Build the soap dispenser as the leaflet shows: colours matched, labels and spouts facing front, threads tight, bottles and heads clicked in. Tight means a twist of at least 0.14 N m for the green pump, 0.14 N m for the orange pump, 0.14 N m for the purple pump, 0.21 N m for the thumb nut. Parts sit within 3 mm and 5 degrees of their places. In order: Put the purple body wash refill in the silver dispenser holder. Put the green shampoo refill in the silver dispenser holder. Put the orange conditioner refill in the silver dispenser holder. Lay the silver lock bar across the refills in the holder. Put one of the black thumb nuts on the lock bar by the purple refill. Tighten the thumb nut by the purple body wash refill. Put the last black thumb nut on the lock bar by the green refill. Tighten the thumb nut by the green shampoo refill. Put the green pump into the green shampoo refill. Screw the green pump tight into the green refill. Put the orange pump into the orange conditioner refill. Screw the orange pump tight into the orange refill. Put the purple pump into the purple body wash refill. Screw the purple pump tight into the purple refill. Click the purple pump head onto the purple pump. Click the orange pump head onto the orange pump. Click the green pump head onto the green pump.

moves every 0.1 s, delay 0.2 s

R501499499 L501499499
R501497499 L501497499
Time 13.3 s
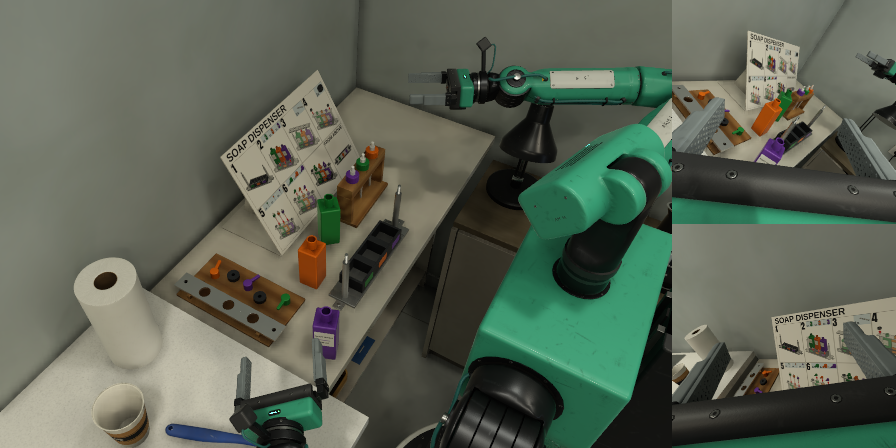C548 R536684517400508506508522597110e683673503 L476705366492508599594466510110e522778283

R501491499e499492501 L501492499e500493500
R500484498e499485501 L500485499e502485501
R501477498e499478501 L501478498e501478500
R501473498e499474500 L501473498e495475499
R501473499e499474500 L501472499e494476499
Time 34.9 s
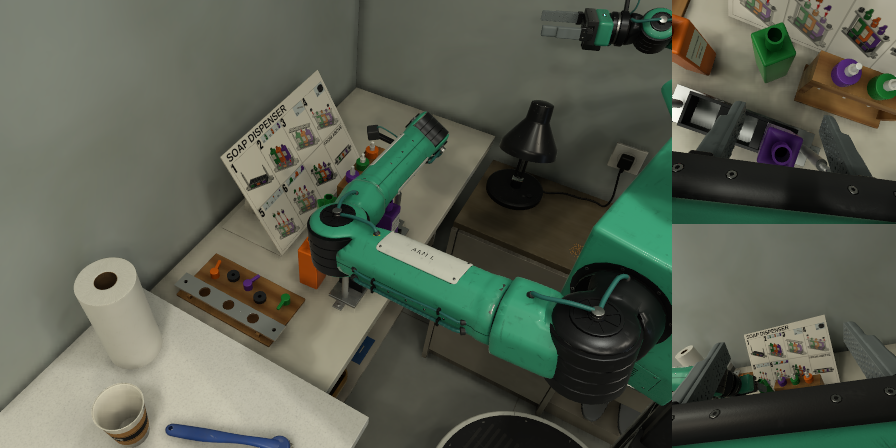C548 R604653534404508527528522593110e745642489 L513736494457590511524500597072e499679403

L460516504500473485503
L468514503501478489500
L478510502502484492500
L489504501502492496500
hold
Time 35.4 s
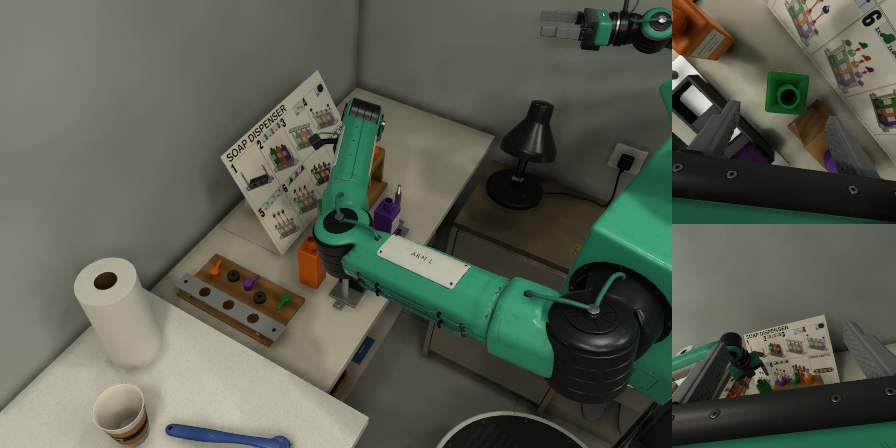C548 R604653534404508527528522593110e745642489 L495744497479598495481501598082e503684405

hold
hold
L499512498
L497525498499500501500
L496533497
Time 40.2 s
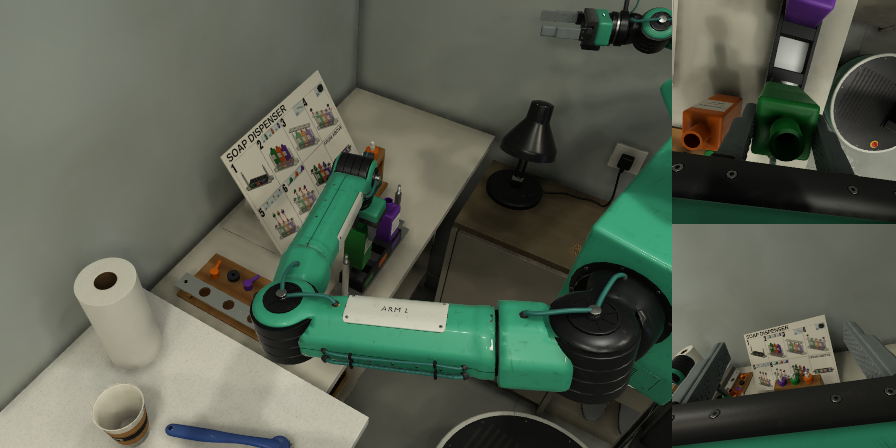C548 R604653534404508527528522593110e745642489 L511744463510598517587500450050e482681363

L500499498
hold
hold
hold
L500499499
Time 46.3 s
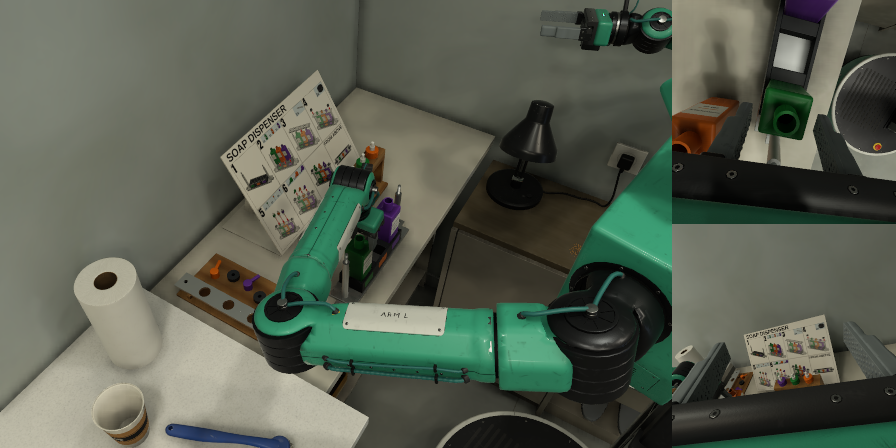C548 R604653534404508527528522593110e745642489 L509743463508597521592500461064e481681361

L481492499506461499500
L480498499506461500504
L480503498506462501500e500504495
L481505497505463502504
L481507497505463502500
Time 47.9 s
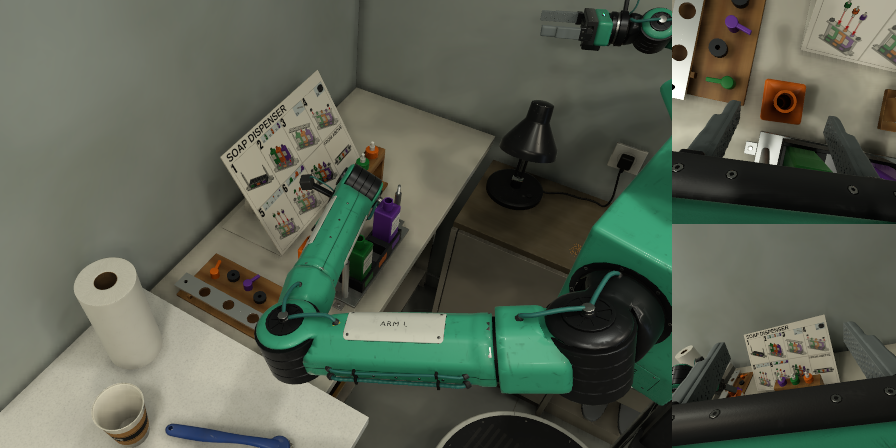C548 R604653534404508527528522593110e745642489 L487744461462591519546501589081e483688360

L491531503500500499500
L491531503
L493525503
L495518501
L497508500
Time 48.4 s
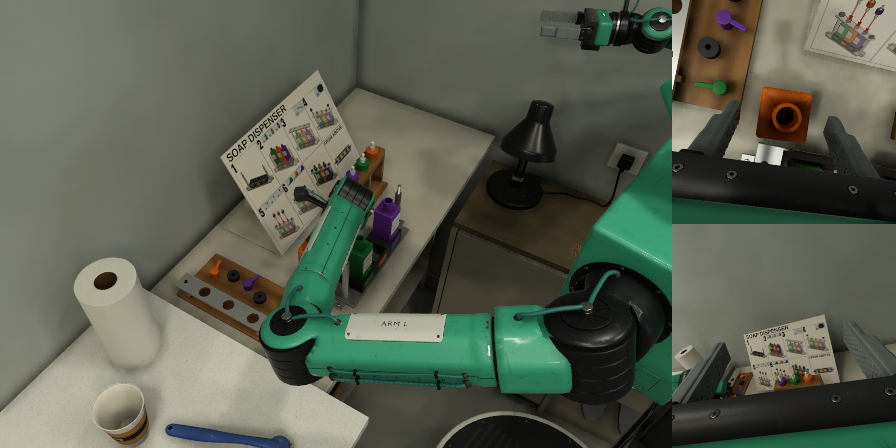C548 R604653534404508527528522593110e745642489 L483757463463591518546501589081e485693362

L499502499
L501499499500500500500
L501499498500500500460
L500499498500500500460
L500499498500500500460
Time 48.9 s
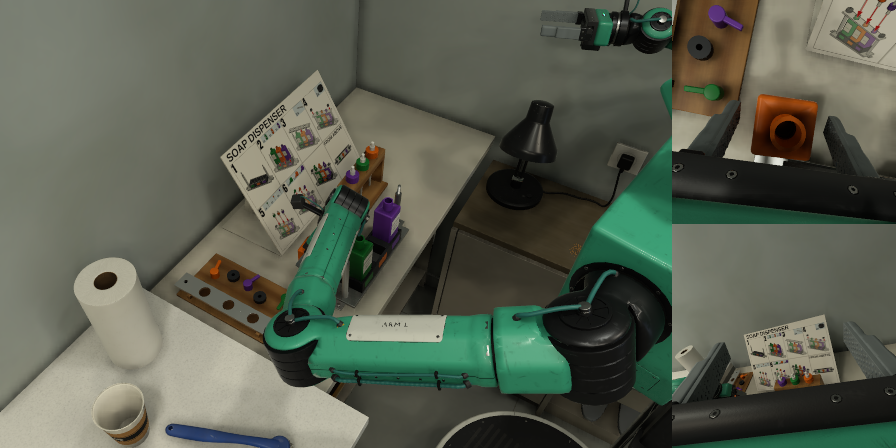C548 R604653534404508527528522593110e745642489 L482761463463591518546501589080e486694363

L500499499500500500460
L500499499500500500490
L500499499500500500490
L500499499500500500490
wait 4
L500484499
L500467499
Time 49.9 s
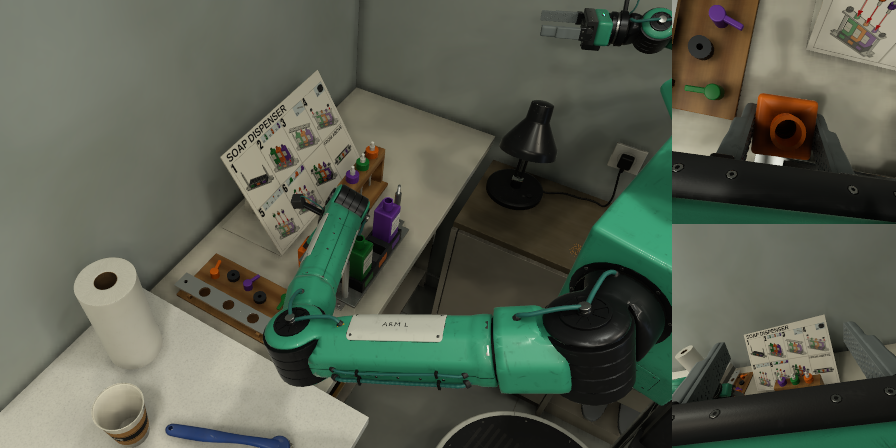C548 R604653534404508527528522593110e745642489 L482761463463591518546501589050e486694363

L500447499
L502437498500501500500e491470499
L506432501501507500500
L512434504500515501500
L519446508500524501500
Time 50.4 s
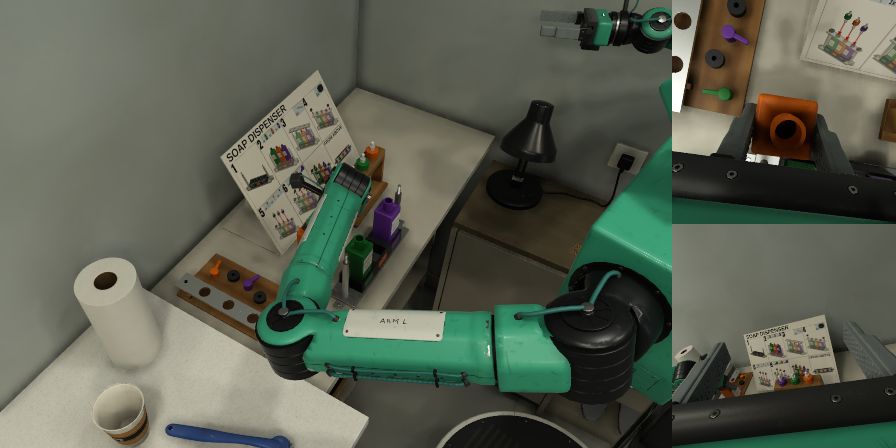C548 R604653534404508527528522593110e745642489 L483739463463591519548501588050e482682362

L525457511500531500500
L529471511500535500500
L529478511501536500500
L530486511501536500500
L529489511501536500500
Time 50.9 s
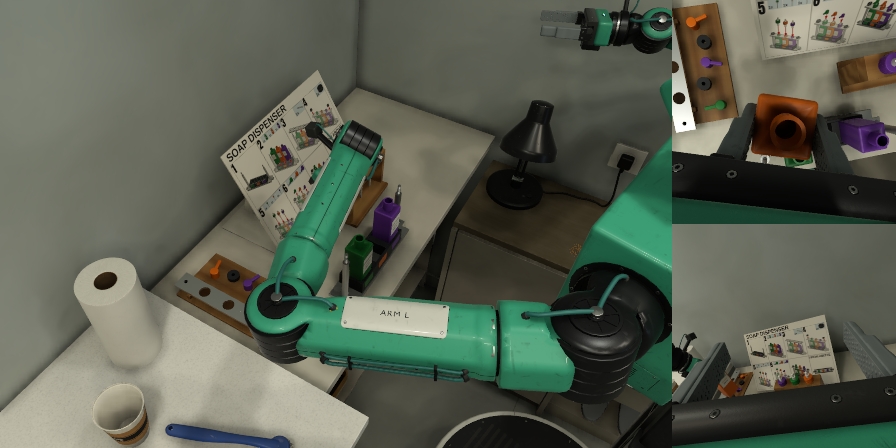C548 R604653534404508527528522593110e745642489 L494717469477591534584501554050e480674361

L530493510500536500500
L530497509500536500500
L530504509500536500500e503503512
L529512508500535499500e504507513
L525529506500531499500
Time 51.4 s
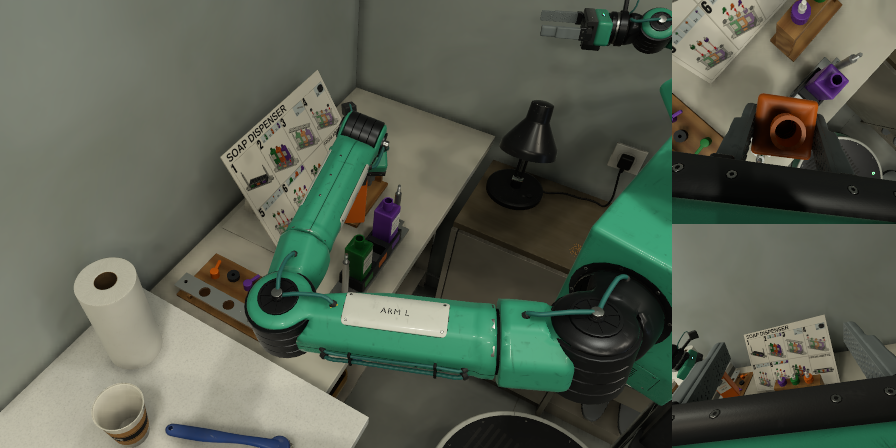C548 R604653534404508527528522593110e745642489 L510714475503591541600501491050e481674364

L521545504501526500500
L513556502501516500500
L505557500500507500500
L501548497
L500532497
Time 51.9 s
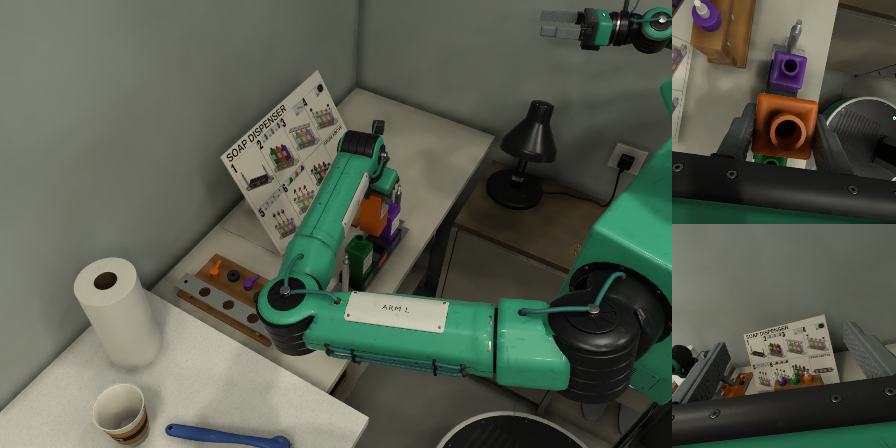C548 R604653534404508527528522593110e745642489 L520735479521591536586500449050e484686368

L500515498
hold
hold
L500498498
hold
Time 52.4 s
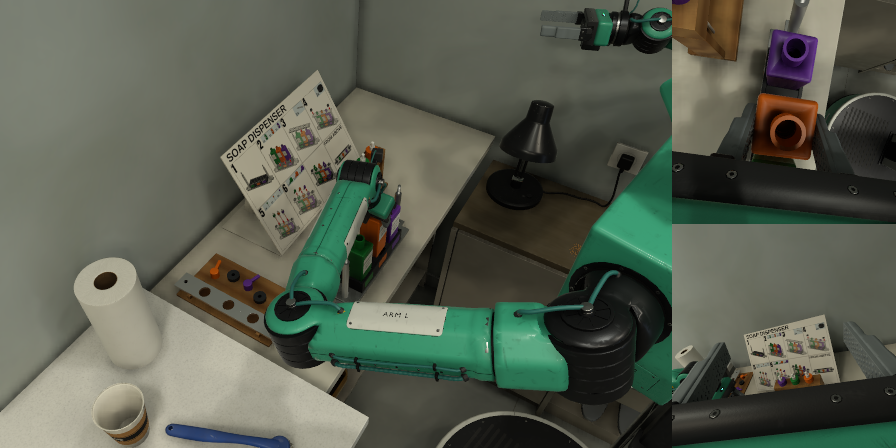C548 R604653534404508527528522593110e745642489 L520747479521591535586500449050e486691368

L500501498
L500503499
L501504499
L501503499501500501500
L500504498
L500504498
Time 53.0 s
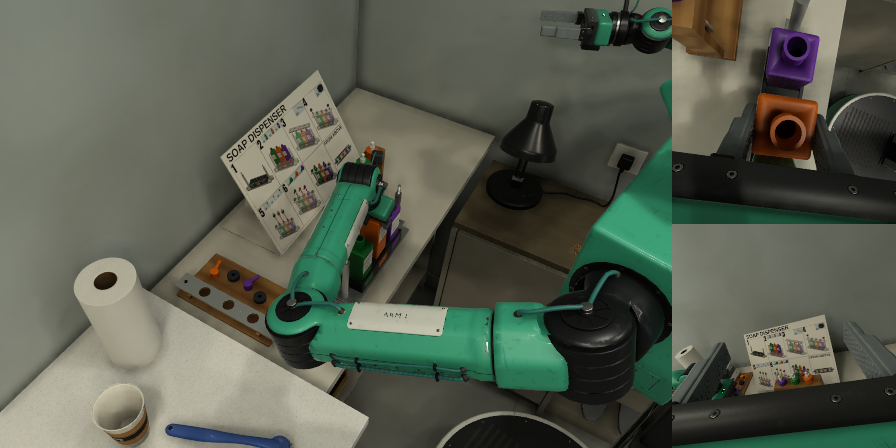C548 R604653534404508527528522593110e745642489 L520749479521591536586500449050e486692368

L500504498
L500504499
L500505498
L500505498
L500504498
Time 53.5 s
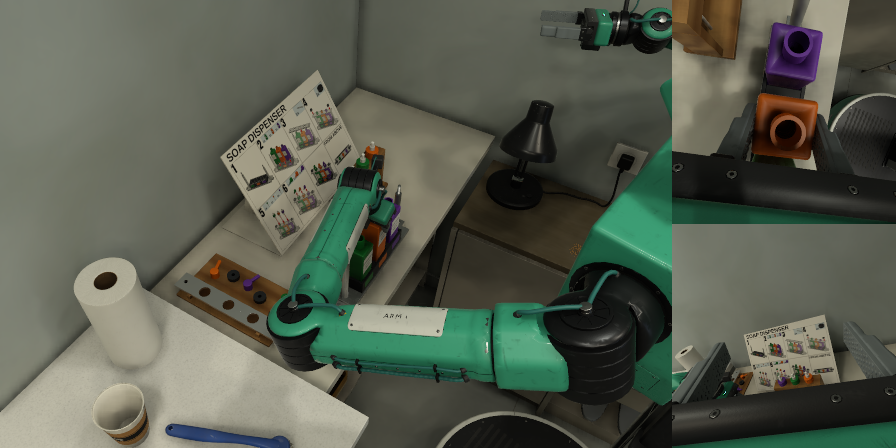C548 R604653534404508527528522593110e745642489 L520752479521591536586501449050e487693368

L500504498
L500504499
L500504499
L500503499
L500504498
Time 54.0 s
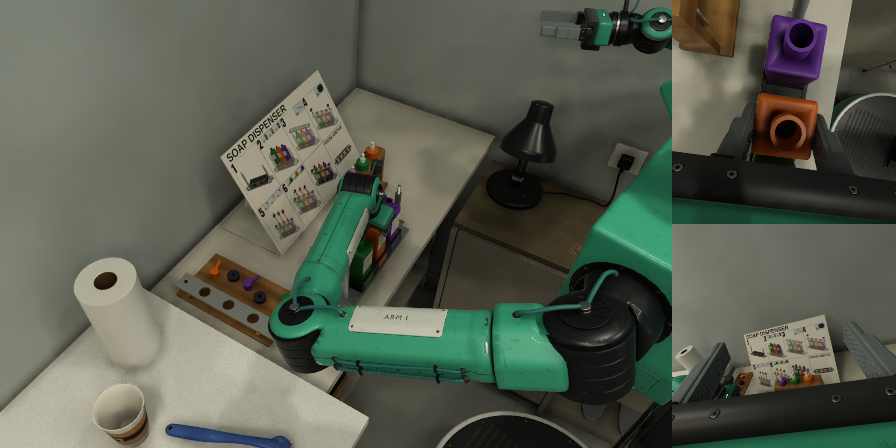C548 R604653534404508527528522593110e745642489 L520755479521591536586501449050e487695368

L500504498
L500504498
L500504499
L500504499
L500504499
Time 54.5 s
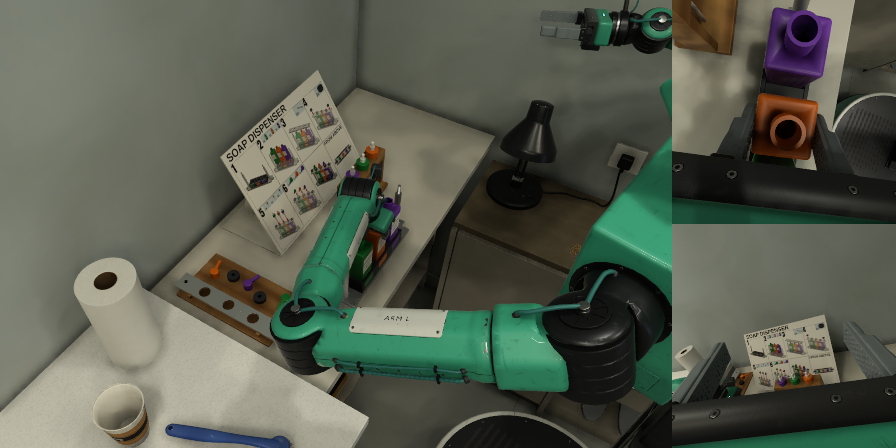C548 R604653534404508527528522593110e745642489 L520758479521591536586500449050e488696368

L500507499
L500509500
L500511500
L500512499
L500499499
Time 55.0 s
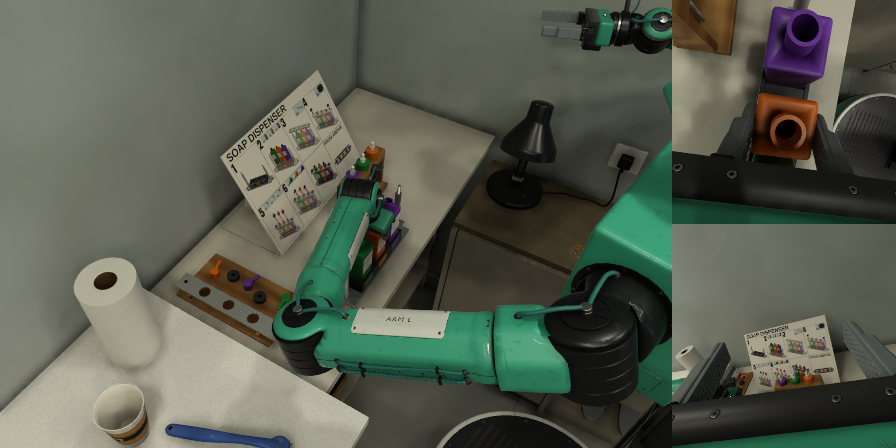C548 R604653534404507527528522594110e745642489 L520759479521591536586500449050e488697368

hold
hold
hold
hold
hold
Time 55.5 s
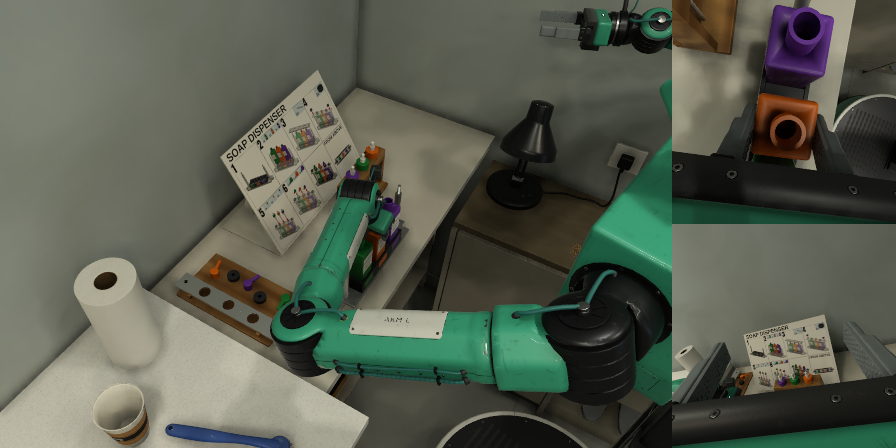C548 R604653534404508527528522593110e745642489 L520759479521591537586500449050e488697368

L500500499500501501510
L500500499500501501507
hold
hold
hold
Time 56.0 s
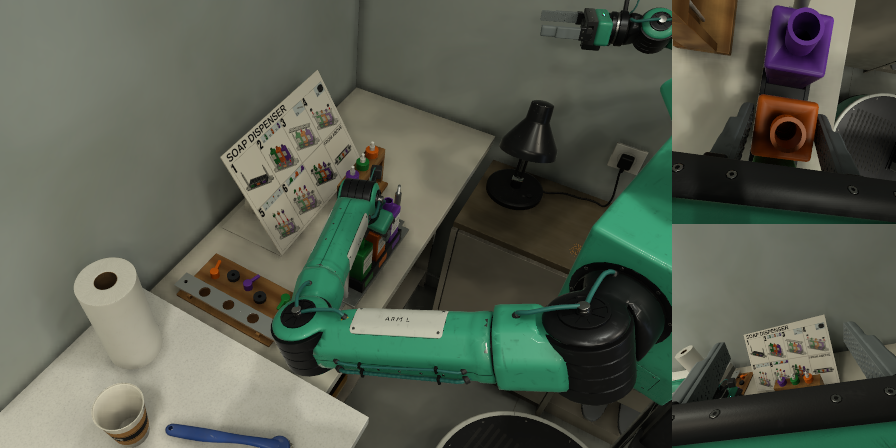C548 R604653534404508527528522593110e745642489 L520759479521591536586501449057e488697368

hold
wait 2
L500483499
L501465498500500500507
L500449498
L501444498500500500517
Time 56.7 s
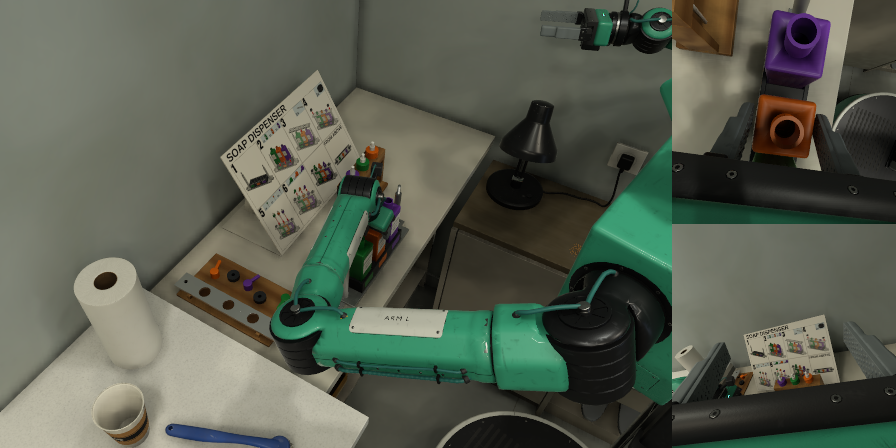C548 R604653534404508527528522593110e745642489 L520752479521591536586501449063e487694368

L501450499
L501465498
L500482498
L500493499
hold
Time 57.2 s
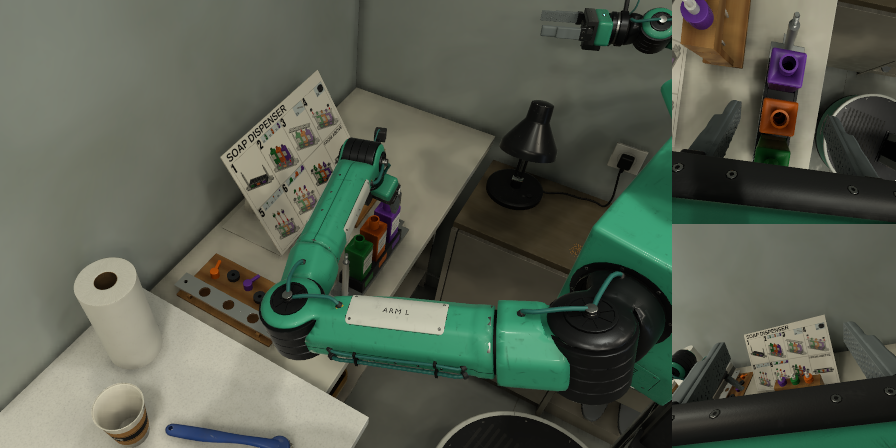C548 R604653534404508527528522593110e745642489 L520731479521591536586501449080e484684368

hold
B500500499
B501502491
B502505477
B503508461
B504510447
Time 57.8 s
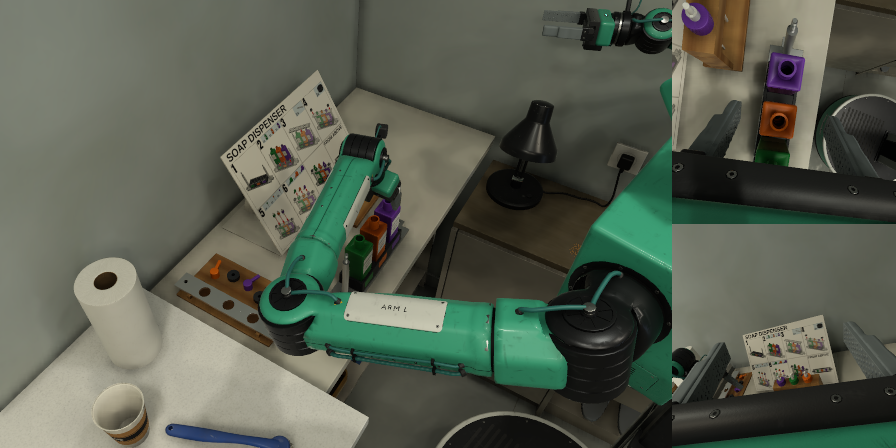C548 R608653535405508530530522593110e747642485 L523731482522591536584501446080e483684373

L500499498 B505512436
B505513429
B505514428
B505513431
B505512439
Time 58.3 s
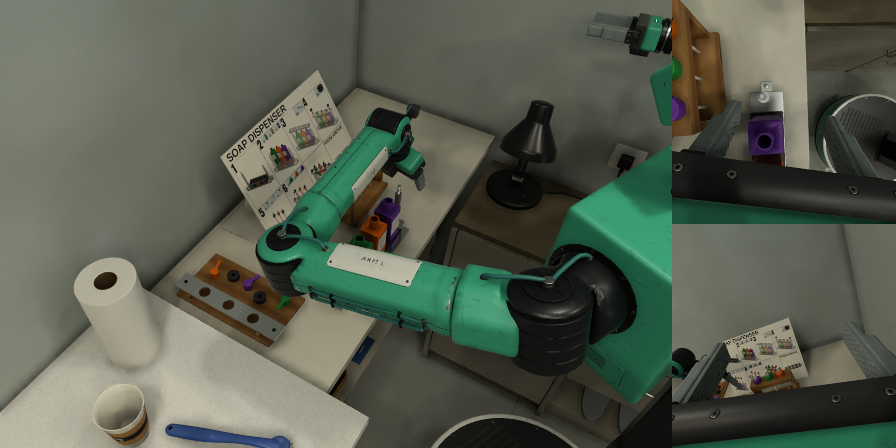C548 R638653534414508550551522583110e763642454 L543731501529591530570501429080e480684404

B504509450
B503507464
B501503482
hold
hold
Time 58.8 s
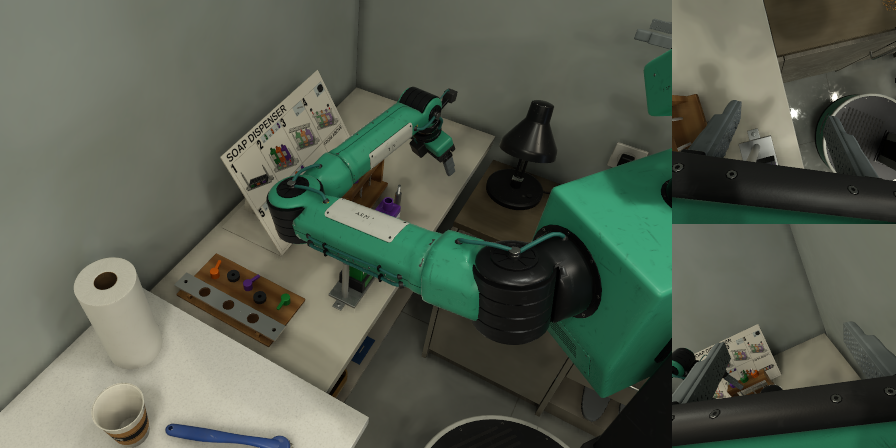C548 R658653529423508563563522574110e769642431 L559731512534591525558501418080e481684426

hold
hold
L486501491500494500500
L471503482500487499500
L456505473501480499500
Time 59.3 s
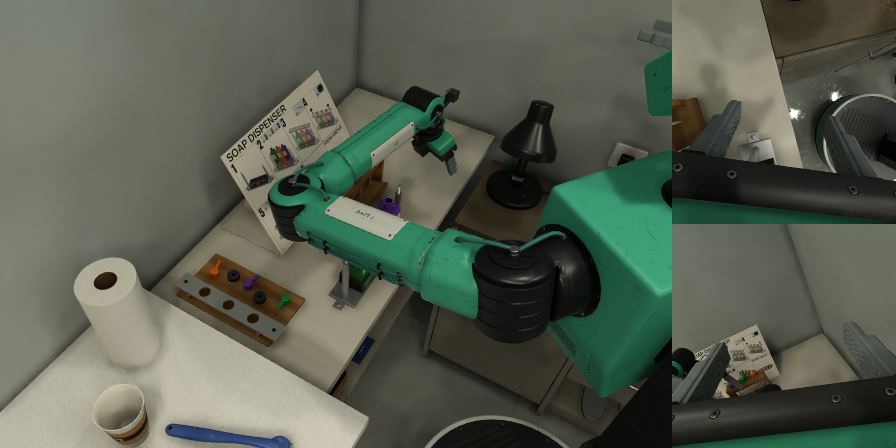C548 R658653529423508563563522574110e769642431 L558732511533591526560501420080e480684424

L449505468501475499497
L444506465501473499500
L443507465501473499500
L442507465501473499500
L442507465501473500500e482492445
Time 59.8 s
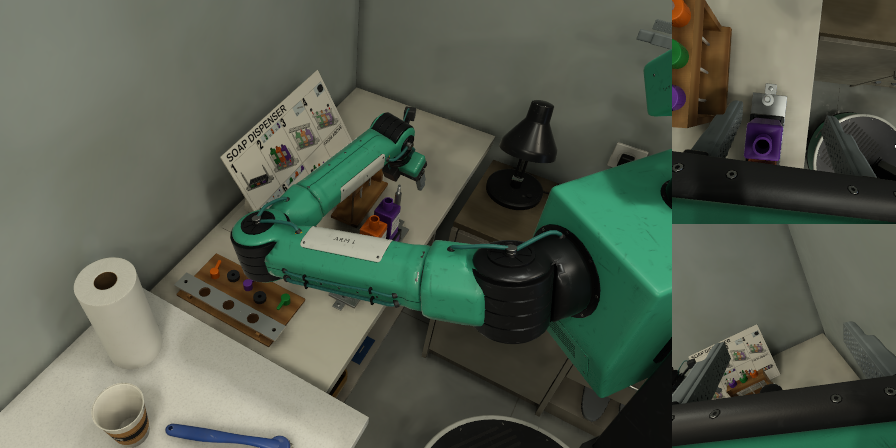C548 R658653529423508563563522574110e769642431 L531735495520590539588501453077e466685398

L442507465501473500500
L442506464501472500500
L442507463501472500500
L442507463501473500497
L442507463501473500500
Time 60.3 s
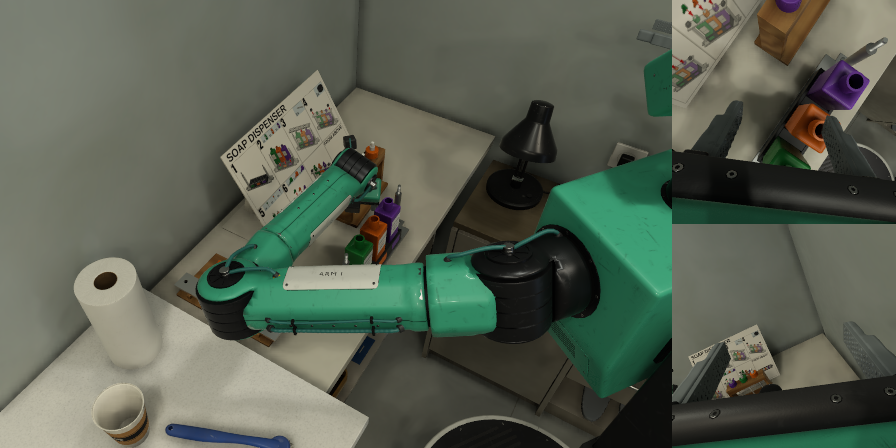C548 R658653529423508563563522574110e769643431 L501739477498589546600501501077e459681369

L441507463501473500500
L442507463501473501500e501483463
L442507462501472501500
L442506462501472501500
L443508462501473500500
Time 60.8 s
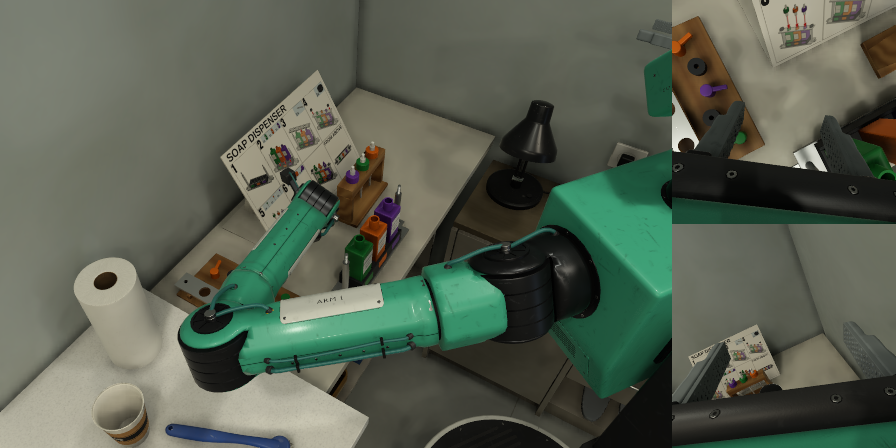C548 R658653529423508563563522574110e769642431 L470743458476588541587501549074e459673347

L444512462501473501500
L447518464501474501500
L457532470500480501500
L470543479500486501500
L485541488500492501500
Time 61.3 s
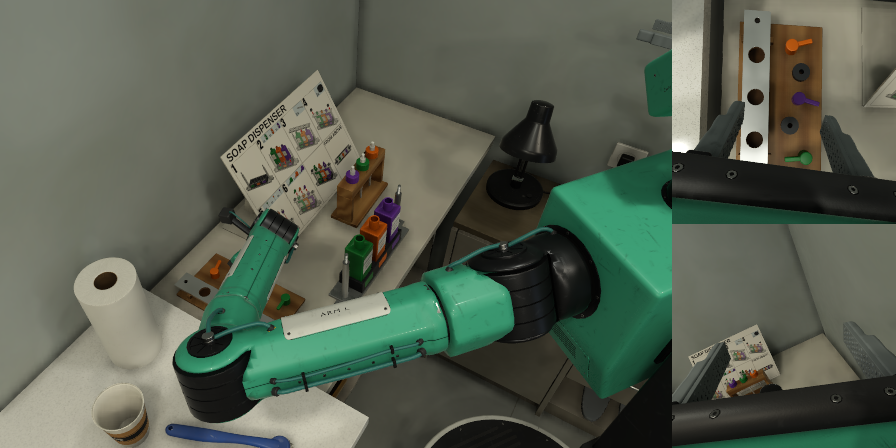C548 R658653529423508563563522574110e769642431 L443752439459587528557500582074e461669337

L496531496
L500516499
hold
L501499499
hold
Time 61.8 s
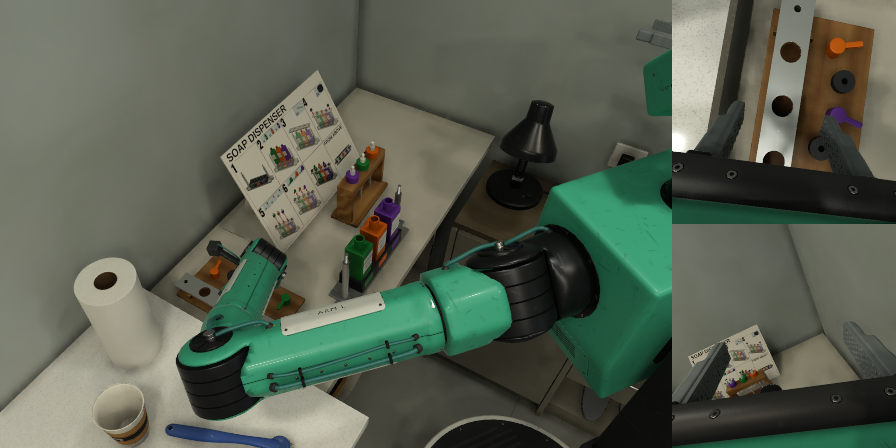C548 R657653529423508563563522574110e769642431 L439766436456587525551501586074e461674340

hold
hold
L501499500
L502499501
hold
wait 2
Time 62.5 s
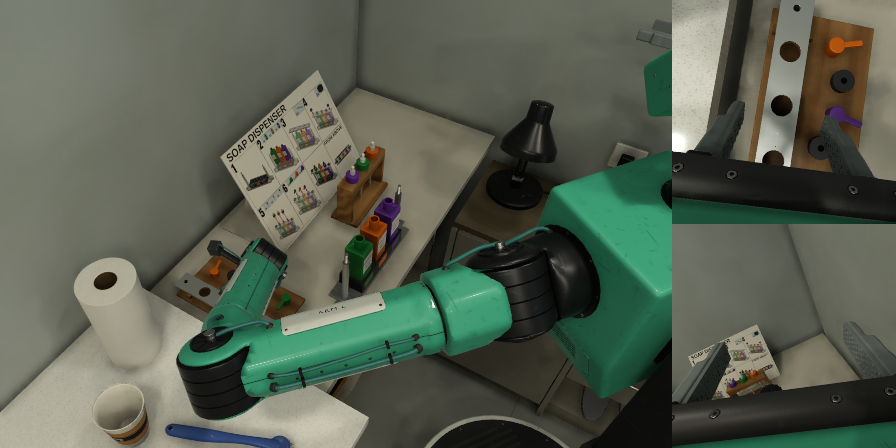C548 R658653529423508563563522574110e769642431 L439766437456587525551501586074e461674341

L496509500
L493520502
L491526503e499512514
L492525504e499511514
L493519503500500500500e499509512
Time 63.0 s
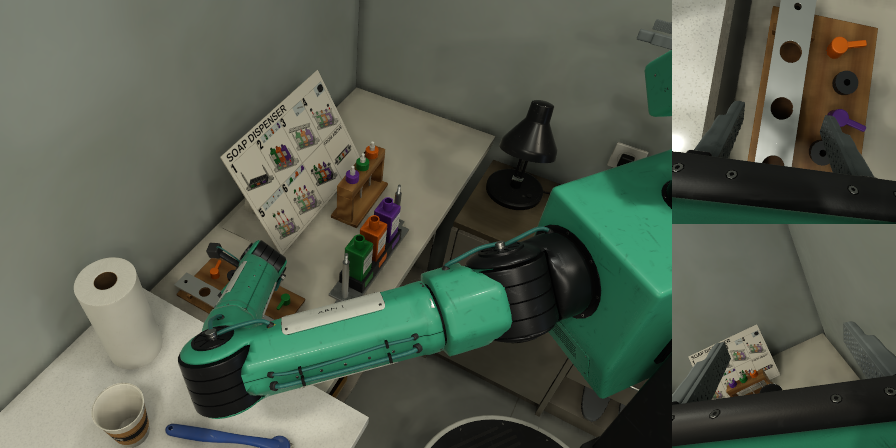C548 R658653529423508563563522574110e769642431 L437771437457587525551501586074e461677344

L496515502
hold
L500502499
hold
L500499499500500500460
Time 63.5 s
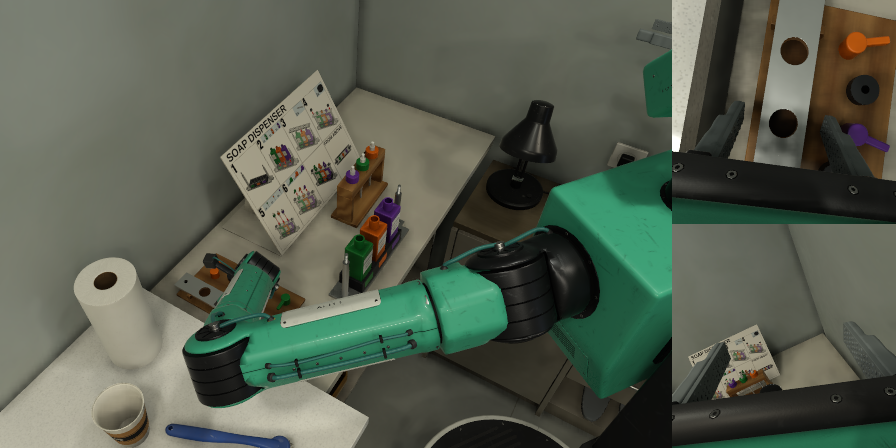C548 R658653529423508563563522574110e769642431 L434779439457587524551501586074e461680347

L501499500500500500460
L501499500500500500460
L501499499500500500460
L500499499500500500490
L500499499500500500490
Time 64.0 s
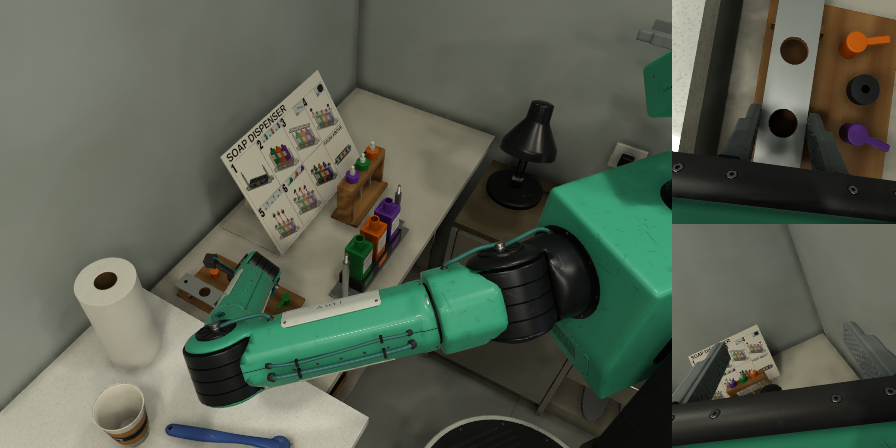C548 R658653529423508563563522574110e769642431 L434779439457587524551501586043e461680347

L500499499500500500490
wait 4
L500485499
L501468500
L503451501500501500500
L508442503500504500500
L518441510501511500500
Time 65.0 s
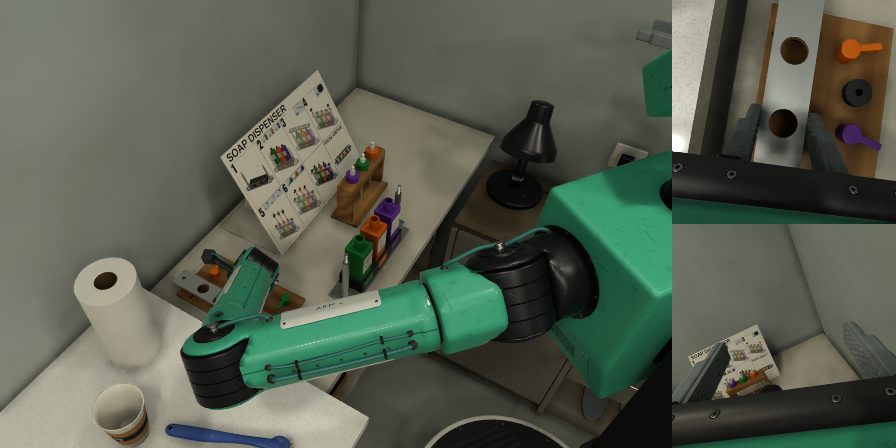C548 R657653529423508563563522574110e769642431 L434771439457587524551501586043e460676343

L530446518501518500500
L541460526500524500500
L548472530500528500500
L553483533500531500500
L553488532500532500500e497506518
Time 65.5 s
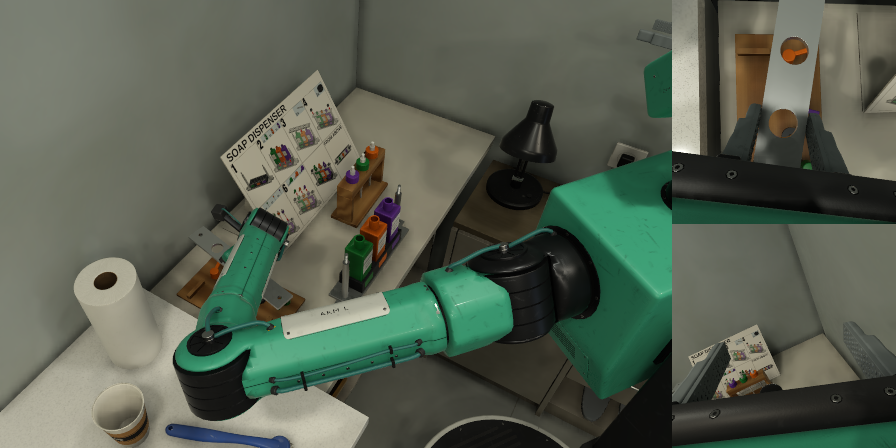C548 R658653529423508563563522574110e769642431 L448746448466587536573501568043e461670340

L554491531501531500500e496505520
L553491530501531500500
L554491529500531500500
L553490529500531500500
L553490529501531500500
